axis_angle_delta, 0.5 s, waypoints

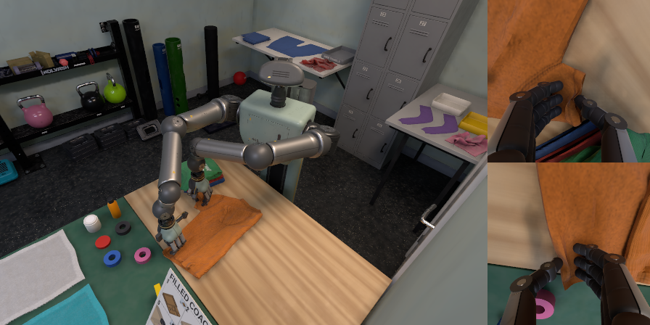R 658 -133 819, 0 0 -100, 5 100 0, 16, tips 0 -18 145, 23 16 146, 0 16 146, -23 16 146. L 402 -189 818, 0 0 -100, 38 -93 0, 18, tips 0 18 145, 23 -18 146, 0 -17 146, -23 -18 146. Base. Camera 1054 408 1824, -65 -37 -66, -52 86 3

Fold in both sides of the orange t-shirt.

right position: 0.0 0.6 -0.3; rotation: -0.86 0.50 -0.04 0.3; gripper: 0.1; thumb: 0.0 0.8 0.0; index: 0.0 -0.8 0.0; middle: 0.0 -0.8 0.0; ring: 0.0 -0.8 0.0
left position: -0.2 0.7 -0.2; rotation: -0.92 0.12 0.36 0.2; gripper: 0.1; thumb: 0.0 -0.8 0.0; index: 0.0 0.8 0.0; middle: 0.0 0.9 0.0; ring: 0.0 0.9 0.0
base: 0.0 0.0 0.0
